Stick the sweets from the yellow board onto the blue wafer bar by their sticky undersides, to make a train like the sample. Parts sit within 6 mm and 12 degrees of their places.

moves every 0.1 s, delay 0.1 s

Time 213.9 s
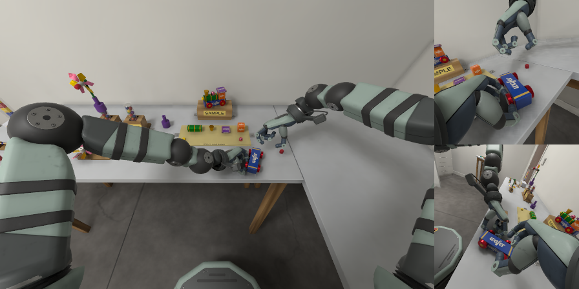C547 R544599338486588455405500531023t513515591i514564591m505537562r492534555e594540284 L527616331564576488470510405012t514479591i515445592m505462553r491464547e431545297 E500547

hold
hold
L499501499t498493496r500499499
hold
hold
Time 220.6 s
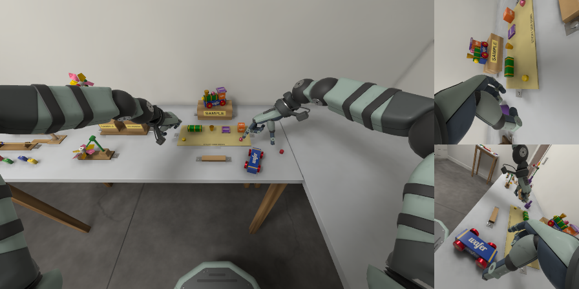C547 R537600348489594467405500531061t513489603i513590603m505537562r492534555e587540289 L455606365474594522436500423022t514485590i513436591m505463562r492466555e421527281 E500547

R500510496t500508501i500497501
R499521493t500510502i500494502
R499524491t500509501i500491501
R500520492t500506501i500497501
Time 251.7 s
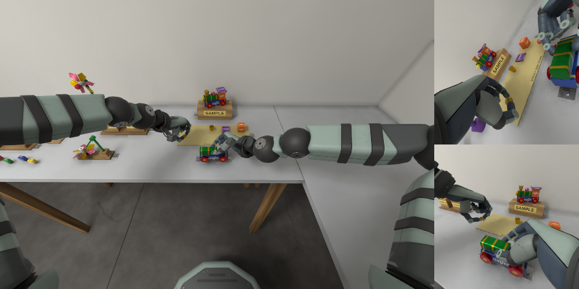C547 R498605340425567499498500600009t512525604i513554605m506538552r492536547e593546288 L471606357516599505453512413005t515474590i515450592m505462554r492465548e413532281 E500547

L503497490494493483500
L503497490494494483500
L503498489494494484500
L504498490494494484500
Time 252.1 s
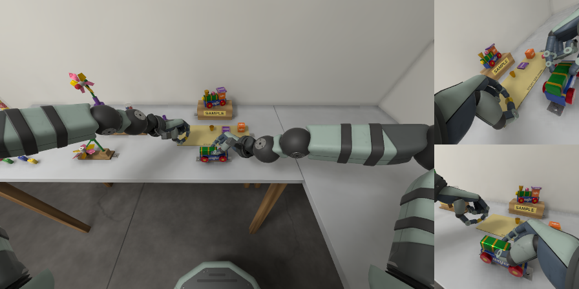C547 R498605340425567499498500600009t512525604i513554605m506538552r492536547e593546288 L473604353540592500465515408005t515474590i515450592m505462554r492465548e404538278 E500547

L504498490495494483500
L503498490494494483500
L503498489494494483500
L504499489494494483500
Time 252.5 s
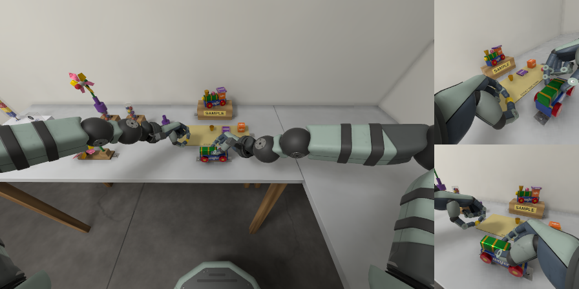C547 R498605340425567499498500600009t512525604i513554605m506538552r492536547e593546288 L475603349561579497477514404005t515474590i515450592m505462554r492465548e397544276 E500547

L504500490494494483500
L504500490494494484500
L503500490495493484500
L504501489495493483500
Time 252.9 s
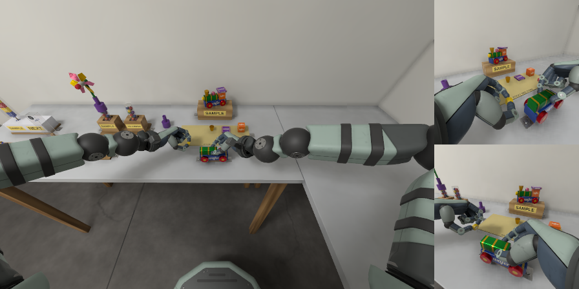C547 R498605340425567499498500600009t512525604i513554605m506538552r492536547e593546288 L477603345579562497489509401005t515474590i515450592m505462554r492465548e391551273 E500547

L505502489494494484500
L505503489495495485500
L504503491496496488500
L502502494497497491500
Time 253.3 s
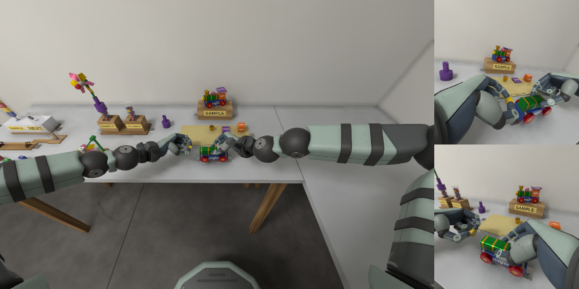C547 R498605340425567499498500600009t512525604i513554605m506538552r492536547e593546288 L479604341591542500499503400005t515474590i515450592m505462554r492465548e387559271 E500547

L502501496498498494500
L502501497499499496500
L501500498
hold
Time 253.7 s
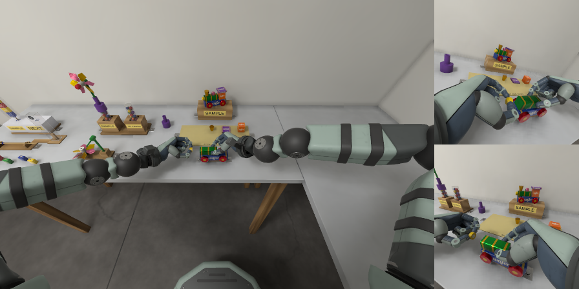C547 R498605340425567499498500600009t512525604i513554605m506538552r492536547e593546288 L479604340594534502502500400005t515474590i515450592m505462554r492465548e386562271 E500547

hold
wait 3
L508502500500499500500
L515505501
L516505500500499500500
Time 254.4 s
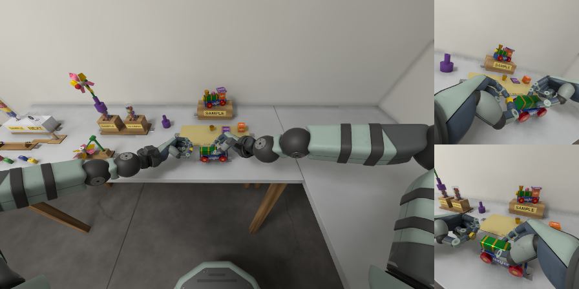C547 R498605340426567499498500600009t512525604i513554605m506538552r492536547e594546289 L480605340594534502502500400005t515474590i515450592m505462554r492465548e387562272 E500547

L511503500
L508501499e505503507
L506500499e503503505
L504499499
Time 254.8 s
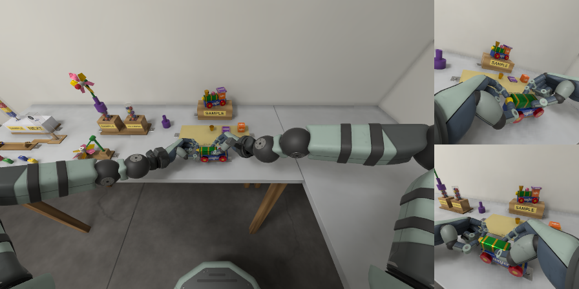C547 R498605340425567499498500600009t512525604i513554605m506538552r492536547e593546288 L486606341594534503503500400005t515474590i515450592m505462554r492465548e390562276 E500547

Lt500496499
L502499499t500495499i500505498r500499500
Lt501494498i501506497m500500499r500499499
Lt501493497i501507496
L502499499t501492496i501508496
L503499499t501491496i502508496
hold
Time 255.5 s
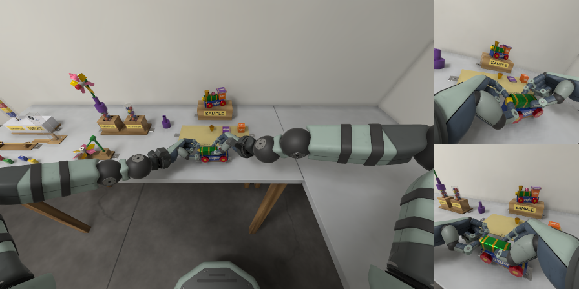C547 R498605340426567499498500600009t512525604i513554605m506538552r492536547e594546288 L486607341594534503503500400005t515474590i515450591m505462553r492464547e390563276 E500547

hold
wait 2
L503499498
hold
hold
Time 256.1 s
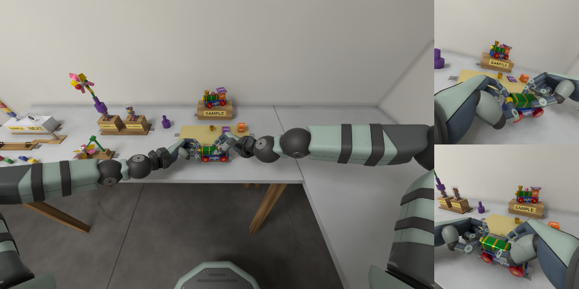C547 R498605340426567499498500600009t512525604i513554605m506538552r492536547e594546288 L487607341594534504504500400005t515474590i516450591m505462553r492464547e390563277 E500547

Rt501511497i502488497 Lt501494497i501506497
Rt500504499i500496499 Lt500498499i500502499
Rt500499500i500501500 Lt500501500i500499500
hold
Rt500499500 Lt500502500i500499500
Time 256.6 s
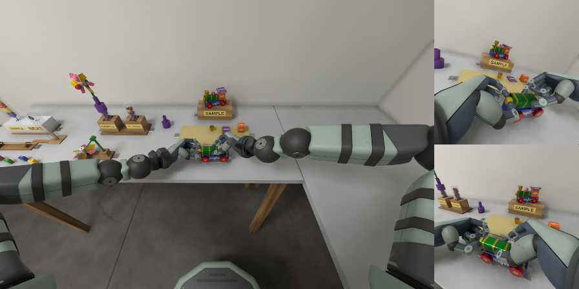C547 R498605340426567499498500600010t512524604i512555605m506538552r492536547e594546288 L487607341594534503504500400005t515474590i516450591m505462553r492464547e390563277 E500547

Ri500501500 Li500498500
Rt500497500i500502500 Lt500503500i500496500
Rt501493500i500507500m500499503r500499502 Lt499505501i498491501m500501503r500501502
Rt501492500i500508500m500499505r500499504 Lt499503501m500501506r500501504
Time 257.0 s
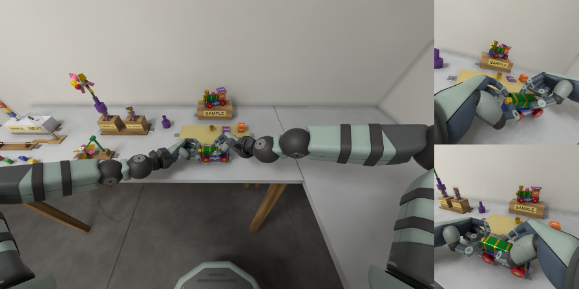C547 R498605340425567499498500600013t511522604i512557605m506538552r492536547e593546288 L487607340594534503503500400008t515476590i516448591m505462553r492464547e390563277 E500547

Ri500506500m500500506r500499504 Li498496500m500501506r500501504
Rm500500505r500499505 Li499500500m500500505r500501505
Rm500500505r500499504 Lm500500504r500501504
R501498499r500499504 L499499500r500501504
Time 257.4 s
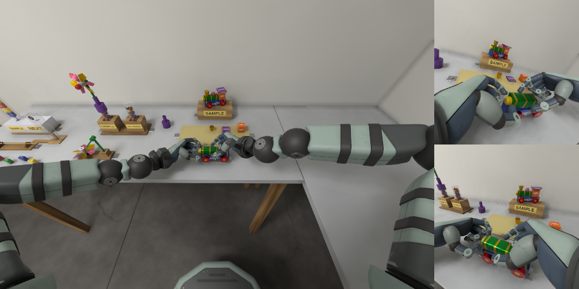C547 R498605340425567499498500600024t512515604i512565605m506537559r492535552e593546288 L487607340594534503503500400014t514480591i514441591m505464559r492465552e390563277 E500547

R504491499 L493497499
R507484500 L487495499500500501500
R513477502 L488488502500500503500
R520475507500500501500 L494482507500500507500
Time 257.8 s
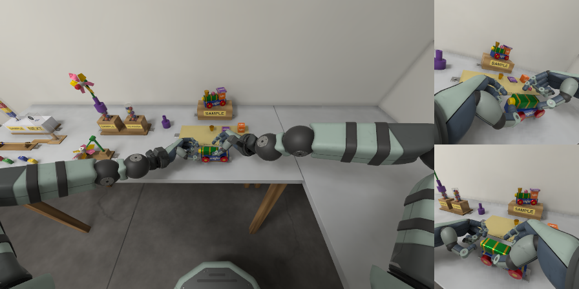C547 R499602340425567499498500600024t512514604i512565605m505537562r492534555e595545287 L484606340594535503503500400014t514480591i514442592m505464562r492466555e389562274 E500547

R528483520500500502500 L510481514500500512500
R534493533500500503500 L527484520500501516500
R537501539500501504500 L536489524500501518500
R538505540500501504500 L537493525499500519500
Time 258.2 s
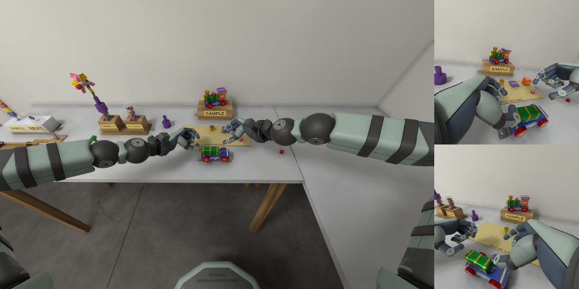C547 R510595349424565499498500600024t512514604i512565605m505537562r492534555e601545282 L488599346587549502502501400014t514480591i514442592m505463562r492466556e395552278 E500547

R537507539500501504500 L536496524500500519500
R536507538500500503500 L535499523500501519500
R534509536500500503500 L533503521500501517500
R530510534501501503500 L530506519500500515500
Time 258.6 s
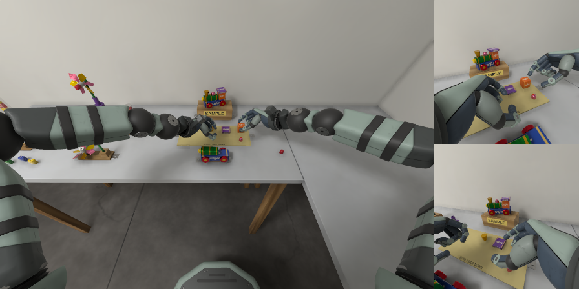C547 R525597365420561499499500600024t512514604i512565605m505537562r492534555e603552283 L502598357571571501501500400014t514480591i514442592m505463562r492466556e417539289 E500547

R523510526501501503500 L523509514500500512500
R515508517 L516509510500500509500
R508505510 L509507506500500505500
R504503505 L504505503501500503500
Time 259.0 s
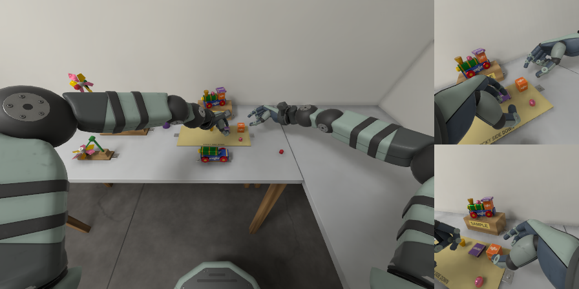C547 R536602377418557500499500600024t512514604i512565605m505537562r492534555e601558287 L512602363557582500501500400014t514480591i514442592m505463562r492466556e436536293 E500547

R502501502 L501502501
hold
hold
hold
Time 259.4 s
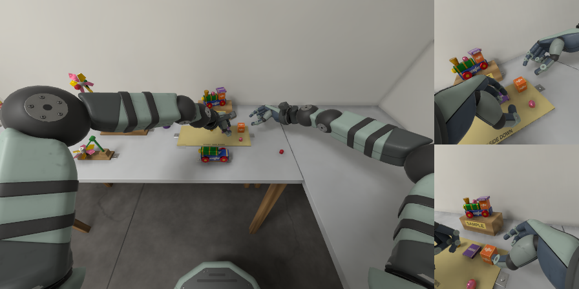C547 R537603379418557500499499600024t512514604i512565605m505537562r492534555e600559288 L514604365554584501501500400014t514480591i514442592m505463562r492466556e439537294 E500547

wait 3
R498498499 L498500499
L497500499
hold
hold
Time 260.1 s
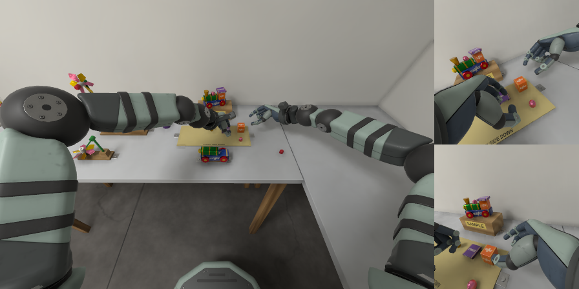C547 R537603379418557500500499600024t512514604i512565605m505537562r492534555e600558288 L514604365554584501501500400014t514480591i514442592m505463562r492466556e439537294 E500547

hold
R490505498
R481512498500501500500
R478514498
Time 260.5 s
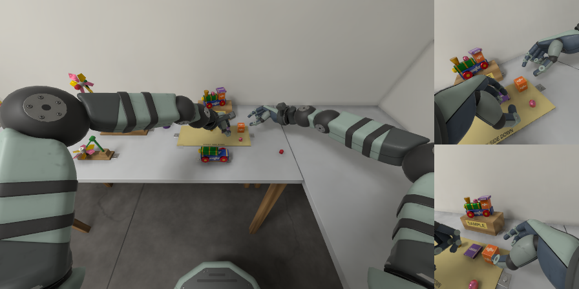C547 R535604379418558500500499600024t512514604i512565605m505537562r492534555e600559288 L514604365554584501501501400014t514480591i514442592m505463562r492466556e439537294 E500547

R482511499
R488508499e495509506
R493507499
R497506499
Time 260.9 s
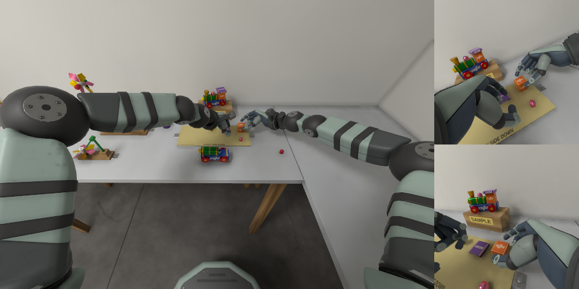C547 R528609379418557501500499600024t512514604i512565605m505537562r492534555e597561291 L514604365554584501501501400014t514480591i514442592m505463562r492466556e439537294 E500547

R499505499
hold
hold
hold
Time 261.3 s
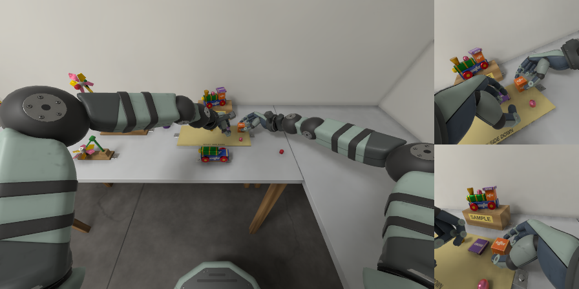C547 R528611379418557501500499600024t512514604i512565605m505537562r492534555e597563292 L514604365554584501501501400014t514480591i514442592m505463562r492466556e439537294 E500547

Rt500503501i500496500
Rt500505501i500495500
Ri500495500
Rt500505500i500495500
Rt500506500i500495500
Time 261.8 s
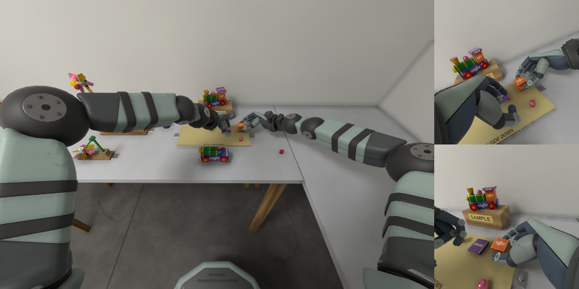C547 R528611379418557501500499600018t512518605i512560605m506537562r492534555e597563292 L514604365554584501501501400014t514480591i514442592m505463562r492466556e439537294 E500547

Rt500506500i500494500
Rt500502499i500497499
Rt501507498i501492498r500500499
Rt501513496i502486496m500500497r500500497
Rt502516495i503483495
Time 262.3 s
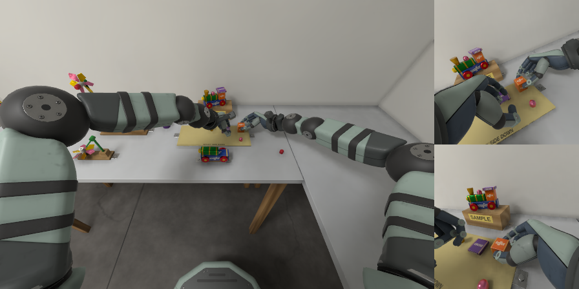C547 R528611379418557501500500600014t512521605i512558605m506537562r492534555e597563292 L514604365554584501501500400014t514480591i514442592m505463562r492466556e439537294 E500547

R499497498 L503500499
R499494498t501516495m500500497r500500498 L509503499
R499489498r500500498 L512504499
R500484499m500500497r500500498 L511504499
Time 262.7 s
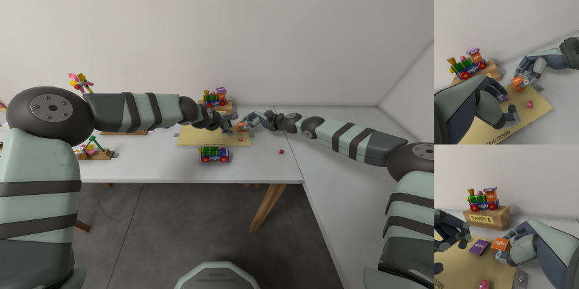C547 R528610378418557501500499600012t512522604i513557605m506537558r492534552e597562291 L516605365554584501501500400014t514480591i514442592m505463562r492466556e441537295 E500547

R502480492 L508503499
R505477481t502515496m500500498r500500498 L505502499
R509477469 L503500498
R513480461500499500500m500500498r500501498 L501499498
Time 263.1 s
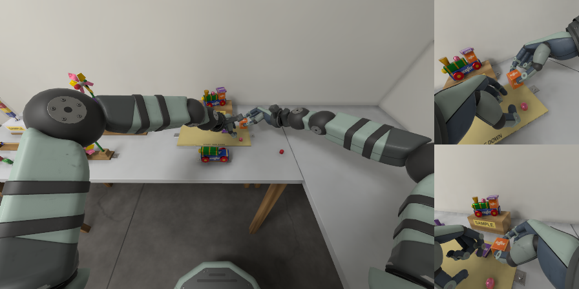C547 R530602373418557501501499600012t512522604i513557605m506537555r492534550e600558288 L520606365554584501501500400014t514480591i514442592m505463562r492466556e444538296 E500547

R515483456500498500500
R515486454
R513488455500498500500m500501499r500501499
R512491458
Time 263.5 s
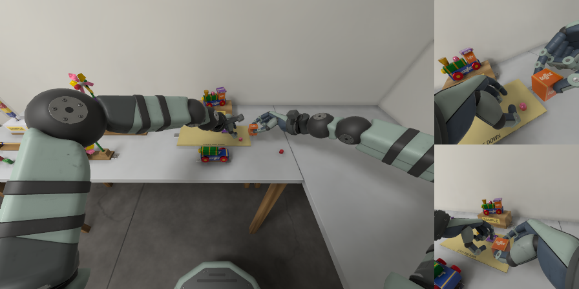C547 R536595355418557500499499600013t512522604i513557605m506537554r492535548e612554273 L520606365554584501501500400014t514480591i514442592m505463562r492466556e444539296 E500547

R510495466500498500500
R508498475
R505500483
R502501489
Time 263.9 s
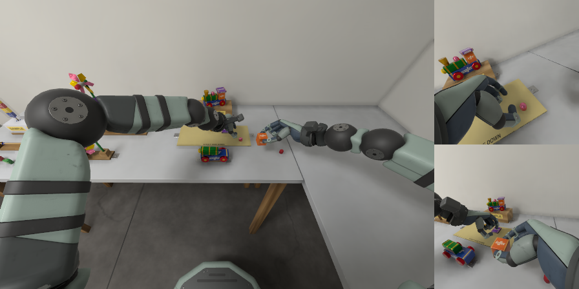C547 R540593342418557498497499600013t512522604i513557605m506538553r492536547e620558261 L520606365554584501501500400014t514480591i514442592m505463562r492466556e444539296 E500547

R501500494
R500499497
hold
hold
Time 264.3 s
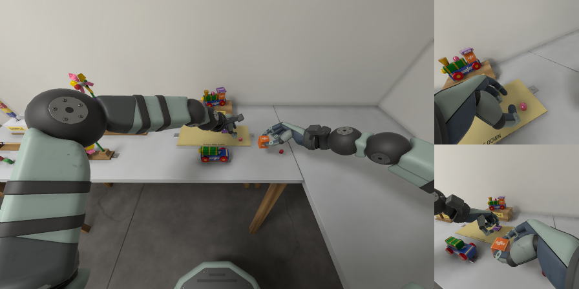C547 R541594340418557498497499600013t512522604i513557605m506538553r492536547e621559258 L520606365554584501501500400014t514480591i514442592m505463562r492466556e444539296 E500547

hold
L506508498
L512517498
L514521498
L512518498
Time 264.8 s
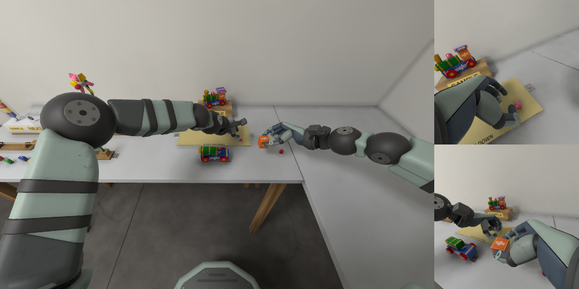C547 R541594340418557498497499600013t512522604i513557605m506538553r492536547e621559258 L523611365554584501501500400014t514480591i514442592m505463562r492466556e447541297 E500547

L507513498
L503508499500500500500
L501507498
L500506498e499509504
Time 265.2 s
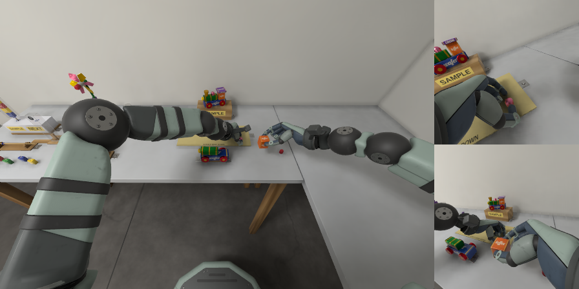C547 R541594340418557498497499600013t512522604i513557605m506538553r492536547e621559258 L526617364554584500501500400014t514480591i514442592m505463562r492466556e450545299 E500547

L499503499e498507503
Le500503501
hold
hold
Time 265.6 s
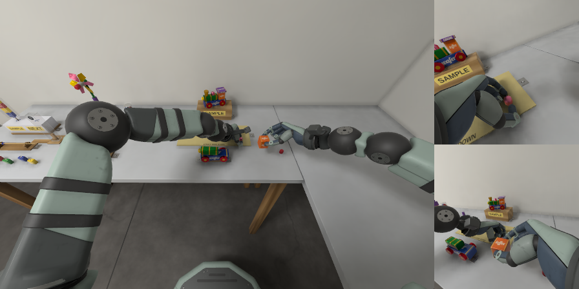C547 R541593340418557498497499600013t512522604i513557605m506538553r492536547e621559258 L526618364554584500501500400014t514480591i514442591m505463562r492466556e450546300 E500547

Rt503515496r500501499 Lt500498500i500502500
Lt500495500i500505500
hold
Li501505500
Lt500498500i501505500
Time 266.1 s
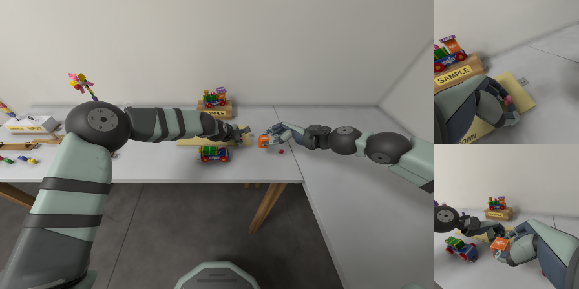C547 R541593340418557498497499600013t514522604i513557605m506538553r492537546e621559258 L526618364554584500501500400009t515476591i515446592m505463562r492466556e450546300 E500547

Lt500498500i501505500
Lt500498500i500499500
Lt500500499i500502499
Lt500497498i501506497m500500498r500500498
Lt500494496i501509495m500500497
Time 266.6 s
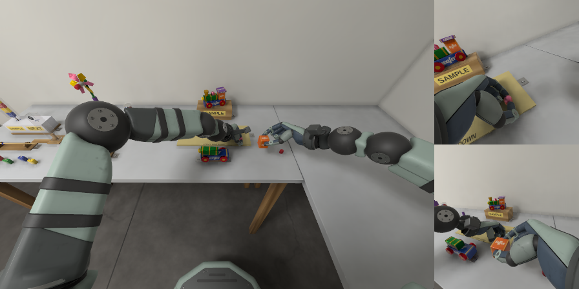C547 R541593340418557498497499600013t514522604i513557605m506538553r492537546e621559258 L526618364554584500501500400005t515474590i515448592m505463562r492466556e450546300 E500547

Lt500495497i501507496r500500497
Lt500496498i501506497m500500497
L499497498t500495498r500500498
L499495498t501494498i502507497m500500497r500500498
L499492498i502508496r500500498
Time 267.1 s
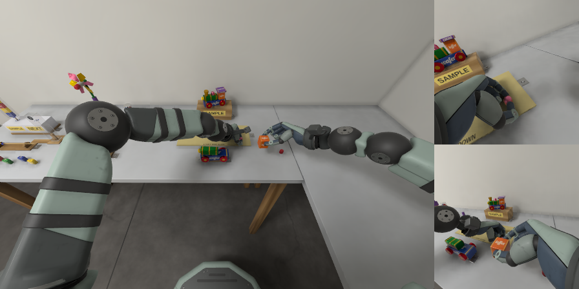C547 R541593340418557498497499600013t514522604i513557605m506538553r492537546e621559258 L526618364554584500501500400004t514474590i515449592m505463558r492466552e450546300 E500547

L499485498t501492497i501510495m500500497r500500498
R497499499 L497481498t500494498i500507497r500500498
R487496499 L489477492t500497499i500505498m500500498r500499498
R475493499 L479476485m500499499
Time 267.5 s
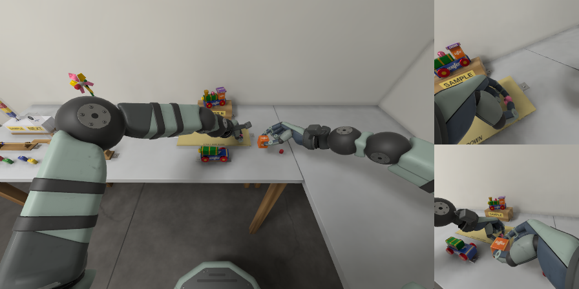C547 R540593340418557498497499600013t514522604i513557605m506538553r492537546e621559258 L526612364554584500500500400004t515474590i515450592m505463554r492466549e449543299 E500547

R461494498t500515496e486487523 L469476478500499500500r500499499
R452498498e481486529 L463478473r500499499
R452503498e477486531 L461481471500499500500
R456506498500500500500e476488530 L461484471t501495499
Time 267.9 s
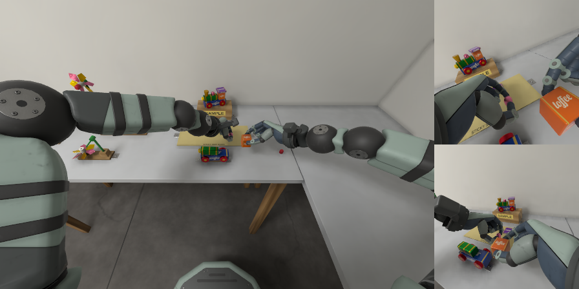C547 R524592340418557498497499600013t513522604i513557605m506538553r492537546e616553267 L513602354554584501502500400005t515474590i515450592m505462554r492465548e437534292 E500547

R467507499e480493524 L465486472500499500500t501494498i501506497
R478507499e486497517 L468489475t501495498m500500499
R487505499e491500511 L475494480t500496499i501505498
R492503499 L482498486
